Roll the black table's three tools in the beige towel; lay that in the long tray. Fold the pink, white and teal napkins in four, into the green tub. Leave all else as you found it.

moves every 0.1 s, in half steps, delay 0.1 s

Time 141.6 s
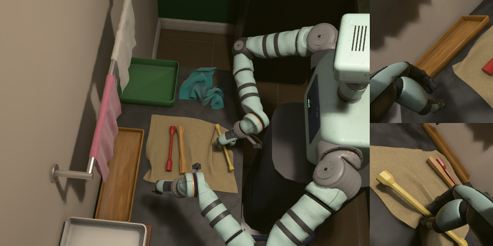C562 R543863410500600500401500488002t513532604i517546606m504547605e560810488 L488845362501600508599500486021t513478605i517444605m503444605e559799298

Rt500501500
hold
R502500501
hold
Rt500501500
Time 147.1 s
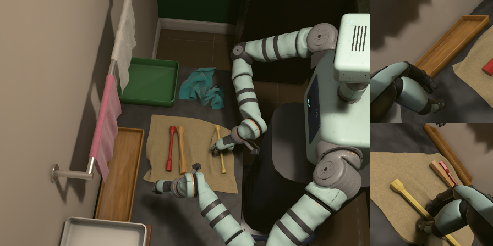C562 R540864406500600500401500489018t513524604i517554605m503555606e559811483 L488845362501600509599500486021t513478605i517444605m503444605e559799298

hold
Rt500504500i500494500m500494500
hold
Rt500505500
Rt500502499
Rt500506498i500495498m500497498
Rt501510497i500493497m500496498
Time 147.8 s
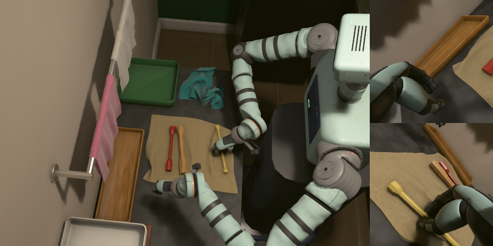C562 R540864406500600500401500489008t513528604i517549606m503549606e559811483 L488845362501600509599500486021t513478605i517444605m503444605e559799298

hold
hold
Rt500503499i500498500
hold
Rt500496501i500504501m500502501
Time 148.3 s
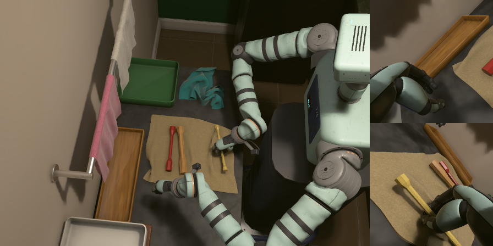C562 R540864406500600500401500489000t513535602i518544604m503545604e559811483 L488845362501600509599500486021t513478605i517444605m503444605e559799298

R502494501t500500501i500501500m500501501
R502490501t500501500i500499500
R501484503
R499480502i500499500
R497478501t500500501
